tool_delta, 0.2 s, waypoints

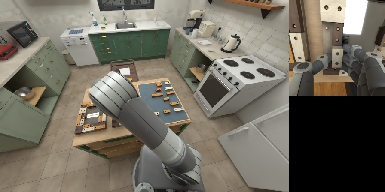R -246 749 399, 6 100 1, 98 -6 21, 24, tips 0 -24 176, 30 24 178, 0 24 178, -30 23 178. Base. Camera 815, 0 78 63, 100 0 0

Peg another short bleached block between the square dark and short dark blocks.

R500499503499500500485t500507498i500496499m500496499r500496499
